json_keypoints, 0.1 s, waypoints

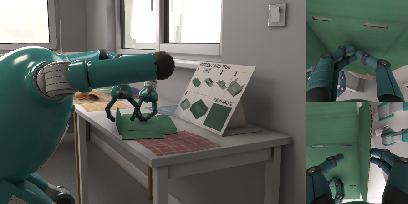R 368 -20 47, 1 -1 -100, -96 29 -1, 61, tips 0 -40 138, 12 38 139, -12 38 139. L 498 73 19, -33 -39 -86, 92 -33 -20, 0, tips 0 5 141, 12 -13 143, -12 -6 143. Base. Camera -37 -1405 365, 36 92 -17, 93 -36 -1
{"right": {"points": [367.5, -19.0, 167.2, 406.8, -31.4, 47.5, 329.6, -8.0, 46.9], "thumb": [0.0, -39.5, 138.4], "index": [11.5, 38.1, 138.8], "middle": [-11.5, 38.4, 139.3]}, "left": {"points": [537.2, 119.4, 122.6, 507.3, 69.3, 17.3, 488.8, 75.8, 21.3], "thumb": [0.0, 4.9, 140.6], "index": [11.5, -13.3, 143.1], "middle": [-11.5, -5.7, 142.8]}, "base": [0.0, 0.0, 0.000]}

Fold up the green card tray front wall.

{"right": {"points": [371.3, -19.4, 166.5, 408.9, -31.2, 46.2, 331.2, -8.0, 46.9], "thumb": [0.0, -39.9, 138.3], "index": [11.5, 38.5, 138.9], "middle": [-11.5, 38.0, 139.3]}, "left": {"points": [537.6, 121.2, 112.0, 513.5, 69.1, 5.4, 484.2, 79.5, 11.7], "thumb": [0.0, 15.9, 145.5], "index": [11.5, -15.6, 147.4], "middle": [-11.5, -15.0, 146.4]}, "base": [-0.3, 0.0, 0.000]}
